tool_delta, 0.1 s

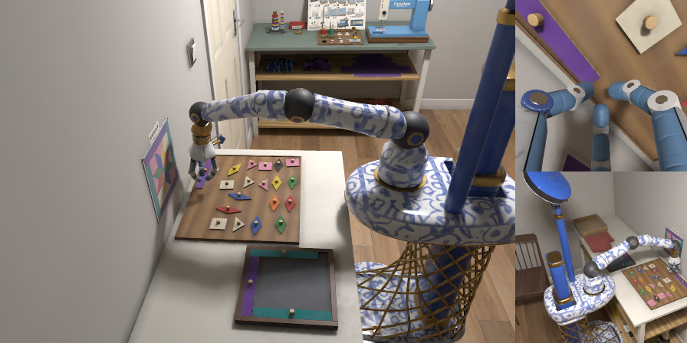R -232 848 1154, -10 99 2, 28 5 -96, 18, tips 0 -17 147, 15 9 146, -15 8 146. Base. Camera 1717, -3 59 81, 100 5 0

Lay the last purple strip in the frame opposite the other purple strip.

R495477505500499491499t500500500i500500500m500500500 B500500500
